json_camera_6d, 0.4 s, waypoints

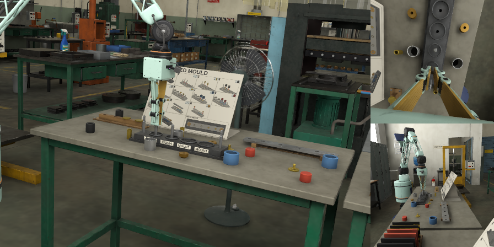R -112 -17 1718, -8 97 23, -44 17 -88, 10. Base. Camera 481, 8 -97 -23
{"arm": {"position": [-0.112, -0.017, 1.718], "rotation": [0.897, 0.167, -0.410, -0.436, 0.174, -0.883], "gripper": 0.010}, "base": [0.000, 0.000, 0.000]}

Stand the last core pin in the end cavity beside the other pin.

{"arm": {"position": [-0.112, -0.008, 1.720], "rotation": [0.895, 0.165, -0.414, -0.439, 0.173, -0.881], "gripper": 0.000}, "base": [0.000, 0.000, 0.000]}
